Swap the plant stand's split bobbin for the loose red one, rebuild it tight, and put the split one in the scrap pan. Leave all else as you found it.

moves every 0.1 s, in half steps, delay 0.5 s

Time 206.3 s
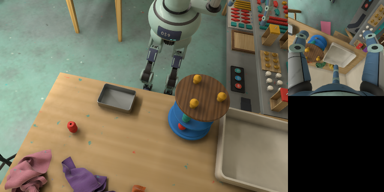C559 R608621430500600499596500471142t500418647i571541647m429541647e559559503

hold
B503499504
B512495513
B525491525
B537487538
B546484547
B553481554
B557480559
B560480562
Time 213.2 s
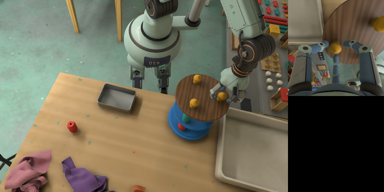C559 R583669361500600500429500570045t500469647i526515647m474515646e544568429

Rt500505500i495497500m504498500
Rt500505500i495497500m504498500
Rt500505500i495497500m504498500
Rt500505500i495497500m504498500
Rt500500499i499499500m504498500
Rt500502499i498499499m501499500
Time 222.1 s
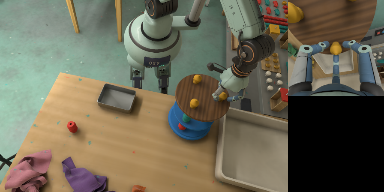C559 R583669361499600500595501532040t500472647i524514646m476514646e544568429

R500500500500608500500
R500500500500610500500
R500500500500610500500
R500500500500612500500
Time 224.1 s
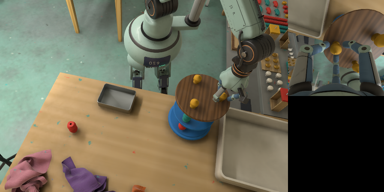C559 R583669361500600499411500545040t500472647i524514646m476514646e544568429

Rt500501500i496498500m504497500
Rt500502499i499500500m500499500
Rt500505498i496498498m503498498
Rt500508497i493496497m506496497
hold
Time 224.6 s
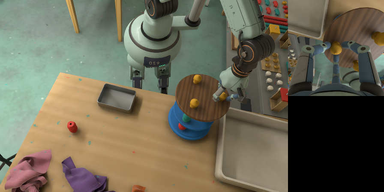C559 R583669361500600499411500545032t500477647i521512646m479513646e544568429

R500500500500474500500i493496497m506496497
R500500500500428500500t500507497
R500498500502398500500i494495497m507497497
R500498500502386500500
R500498500500386500500t500508497i493494497m508496497
R498498500500386500500i492494496m509495497
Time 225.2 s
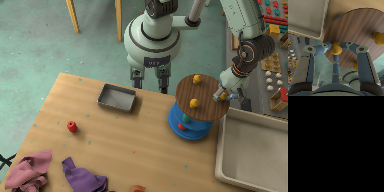C559 R583669361500600499410500543028t500479647i519511646m481511646e544568429

R500498500500386500500t500509497i491493496m509495496
R500500500500384498500
R500500500500386498500
R500498500502386500500
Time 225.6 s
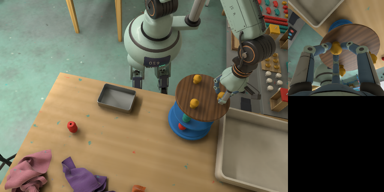C559 R583669361500600500405500469027t500479646i519511646m481511646e544568429

R500498500502384500500
R500500500500386500500
R500500500500388500500
R500498500500386500500
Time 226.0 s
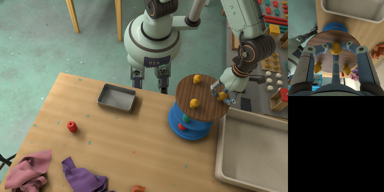C559 R583669361500600499462499408027t500479647i519511646m481511646e544568429

R500500500500386500500
R500500500500384500500
R500498500502386500500
R500500500502384500500
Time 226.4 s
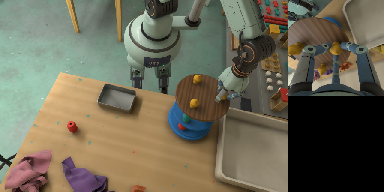C559 R583669361500600499546500411027t500479647i519511646m481511646e544568429

R500500500500384500500
R500498502500386500500
R500498502500384500500
R500500500500386498500t500509496i492493496m510496496
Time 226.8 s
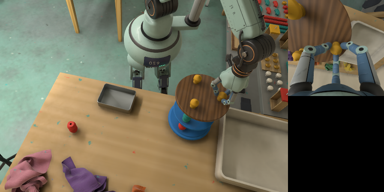C559 R583669361500600499597500477027t500479647i519511646m481511646e544568429

R500500500502386500500
R500498502500384500500
R500498502500412500500
R500500502500460500500
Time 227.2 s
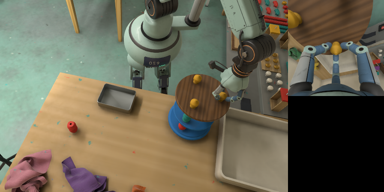C559 R583669361499600499580501560027t500479647i518511646m481510646e544568429

R500500500500488500500
hold
hold
R500500502500502500500t500505498i496497498m505498498
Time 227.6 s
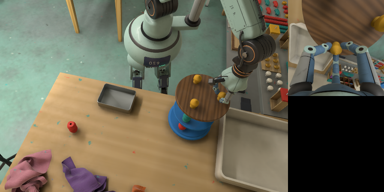C559 R583669361500600499509501600027t500479647i519511646m481511646e544568429

R500500502500504500500t500499500i499500500m500499500
R500500500500510500500t500498500i502501500m498501500
R500500500500518500500t500496500i503502500m496502500
R500500500500548500500t500496500i504502500m496502500
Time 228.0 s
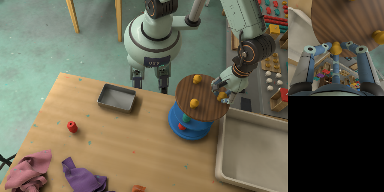C559 R583669361500600499498501600027t500479647i519511646m481511646e544568429

R500500500500580500500t500496500i502502500m498502500
R500500500500602500500i502501500
R500500500500612500500i501501500m499501500
R500500500500614500500
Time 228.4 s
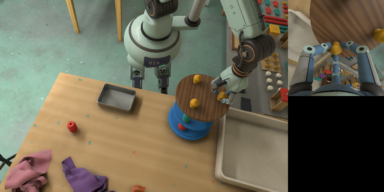C559 R583669361500600499506501600032t500476647i521512646m479512646e544568429

R500500500500616500500m499500501
R500500500500614502500
R500500500500616502500
R500500500500614500500
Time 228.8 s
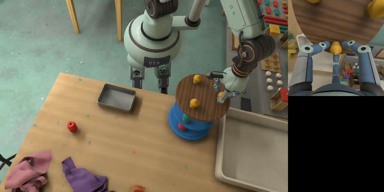C559 R583669361500600499569500572038t500472647i523513646m477513646e544568429

R500500500500614500500
R500500500500616500500
R500500500498616500500
R500500500498614500500
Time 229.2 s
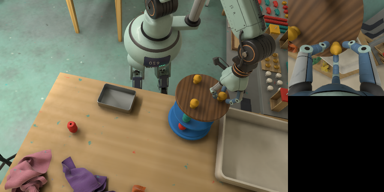C559 R583669361499600499600501504039t500472647i524514646m476514647e544568429

R500500500500616500500
R500500500500614500500
R500500500500612500500
R500500500500614500500
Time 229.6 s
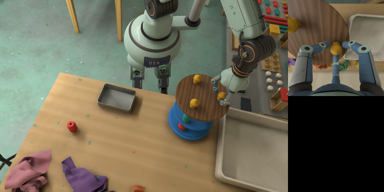C559 R583669361500600500568500426039t500472647i524514646m476514647e544568429

R500500500500614500500
R500500500500616500500
R500500500498614502500
R500500500498614502500
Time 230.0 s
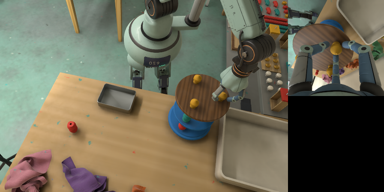C559 R583669361500600499487499401039t500472647i524514646m476514647e544568429

R500500500500612500500
R500500500500614500500
R500500500500606500500
R500500500500566500500
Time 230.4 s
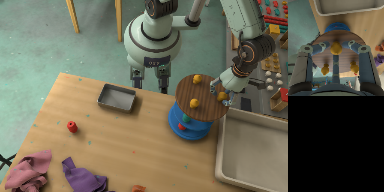C559 R583669361500600500416500446039t500472647i524514646m476514647e544568429

hold
hold
R500500500500500500500
hold
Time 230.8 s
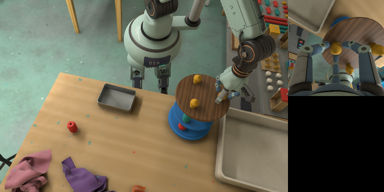C559 R583669361500600500404500528039t500472647i524514646m476514647e544568429

Rt500506500i496498501m505498500
hold
Rt500506500i496497500m505497500
Rt500502499i498499499m502499499
R500500500t500504498i495497497m505497497
Rt500507496i491495495m509495495
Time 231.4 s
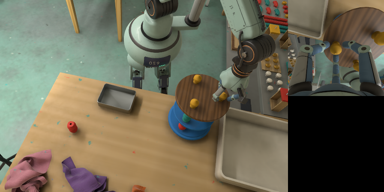C559 R583669361500600500411500546037t500474647i523514647m477513647e544568429

R500498500500492500500t500509496i490494495m510494495
R500498500500452500500t500508497m509495496
R500498500500410500500
R500498500500390500500i492494496
R500498500500384500500
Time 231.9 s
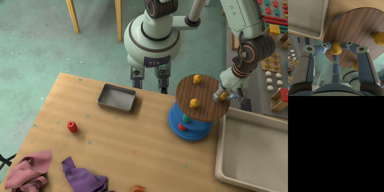C559 R583669361500600500411500546028t500478646i519511646m481511646e544568429

R500498500500386498500
R500498500500386498500
R500498500500386500500
R500498500500386500500
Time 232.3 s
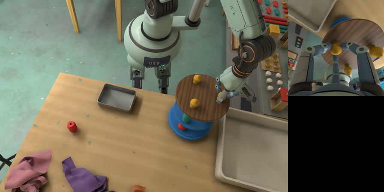C559 R583669361499600500400499491027t500478646i519512646m481510646e544568429

R500498500502386500500
R500498500502384500500
R500498500500386500500
R500498500500384498500
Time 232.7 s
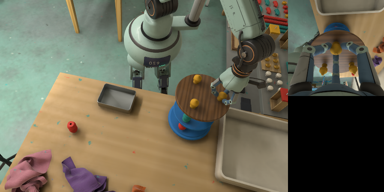C559 R583669361500600499442499418027t500478646i519512646m481510646e544568429

R500498500500386500500
R500498500500384500500
R500498502500386500500
R500498500502384500500i492493496
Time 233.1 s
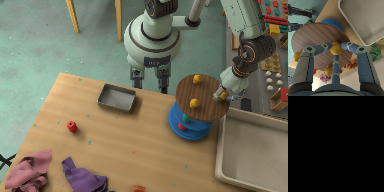C559 R583669361500600499526500403027t500478646i519511646m481510646e544568429

R500498500502384500500
R500498500500384500500
R500498502500386500500
R500498502500384500500
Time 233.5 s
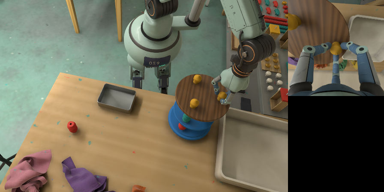C559 R583669361500600499585500447027t500478646i519511646m482510646e544568429

R500498500500384500500
R500498500500384500500
R500498500502386500500
R500498500502396500500
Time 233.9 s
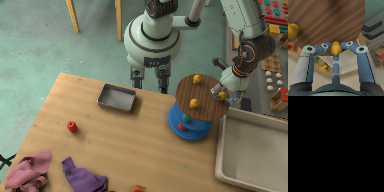C559 R583669361500600499592501540027t500478646i519511646m481510646e544568429

R500498500500434500500
hold
R500498500500496500500
hold
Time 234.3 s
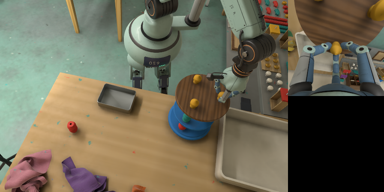C559 R583668361500600500528501596027t500478646i519511646m482510646e544568429

hold
hold
hold
hold
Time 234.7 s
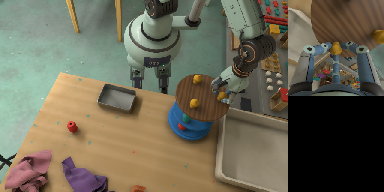C559 R583668361499600500499500600027t500478646i519511646m482510646e544568429

R500496500
Ri493493496m509496496
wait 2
R500496500500502500500t500504498i496496498m504498498
R500496500500504500500t500501500i499500500m500499500
R500498502500508500500t500498500i502501500m498501500
R500498502500518500500t500496500i503502500m496502500
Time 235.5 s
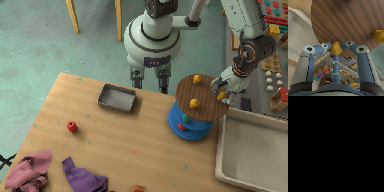C559 R583668361499600500499500600027t500478646i519511646m482511646e544568429

R500500500500548500500
R500500500500580500500m498501500
R500500500500600500500t500498500i501501500m498501500
R500500500500612500500i501501500
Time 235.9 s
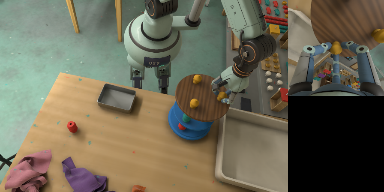C559 R583668361500600500502500600030t500477647i520511646m481511646e544568429

R500500500500614500500
R500500500500614502500t500499500m499501501
R498500500500614502500
R500500500500612500500i501500500
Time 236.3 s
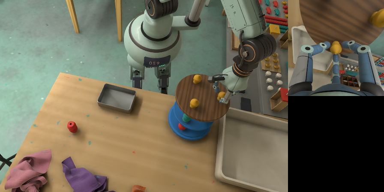C559 R583668361500600500553500585036t500474646i523513646m478513646e544568429

R500500500498612500500
R500500500500616500500
R500500500500614500500
R500500500500614500500
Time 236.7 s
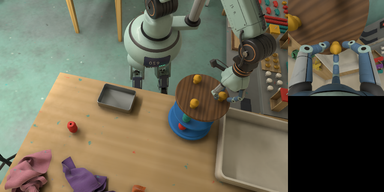C559 R583668361499600500599501514039t500472646i524514646m476514647e544568429

R500500500500614500500
R500500500500616500500
R500500500500616502500
R500500500500612502500
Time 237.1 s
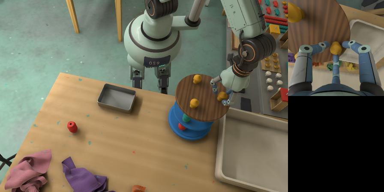C559 R583668361500600500575500434040t500472646i524514646m476514647e544568429

R500500500498614500500
R500500500498616500500
R500500500500614500500
R500500500500616500500
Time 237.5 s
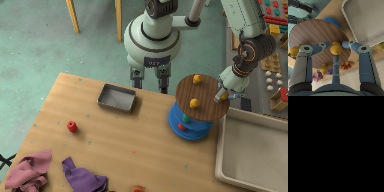C559 R583668361500600500498500400040t500472646i524514646m476514647e544568429

R500500500500614500500
R500500500500614500500
R500500500498614502500
R500500500498608502500
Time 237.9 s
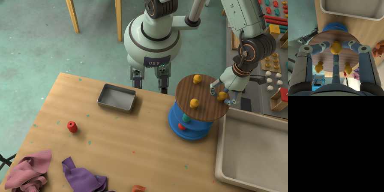C559 R583668361500600500423499437040t500472646i524514646m476514647e544568429

R500500500500566500500
hold
hold
R500500500500500500500
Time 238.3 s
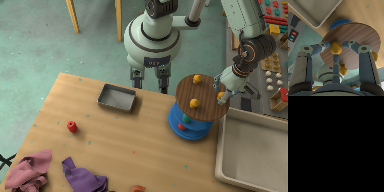C559 R583668361500600499402500518040t500472646i524514646m476514647e544568429

hold
Rt500504500i496498500m505497500
R500502500
Rt500504500i496498500m505497500
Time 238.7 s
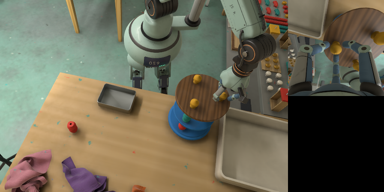C559 R583668361500600500411500546040t500472646i524514646m476514647e544568429

R500502500t500504500i496498500m504498500
Rt500501500i499500500m502499499
Rt500504499i495497498m506496497
Rt500505498i493496497m508495496
Ri493496497
R500500500500492500500t500506498i492496497m508495497
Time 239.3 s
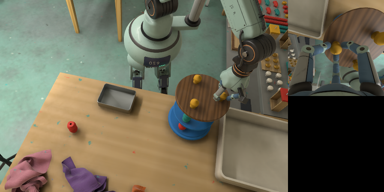C559 R583668361500600500411500546028t500477647i519511646m482511646e544568429

R500500500500452500500
R500500500500410500500t500506498i492495497m509495497
R500500500500392500500m510496496
R500500500500388500500t500507497i492493496m511495495
R502500500500384500500t500508497i491493496m512495495
R502500500502386498500
R500500500502384498500i490493495
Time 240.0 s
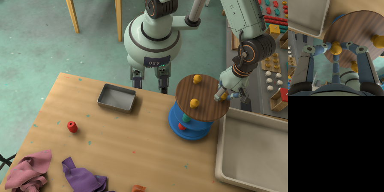C559 R583668361500600499402500522027t500478646i518511646m481510646e544568429

R500500500500386500500m511494495
R502500500500384500500
R502500500502386500500
R500500500502384500500
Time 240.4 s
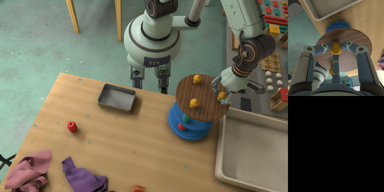C559 R583668361499600499413499450027t500478646i519511646m482510646e544568429

R500500502500386500500
R500500502500386500500
R500500502502386500500
R500500502502386500500i491492496
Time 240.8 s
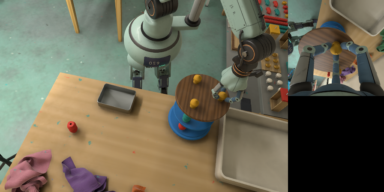C559 R583668361500600499494499400027t500478646i518511646m482510646e544568429

R500500502502384498500
R500500502500384500500
R500500502500386500500
R500500502502386500500
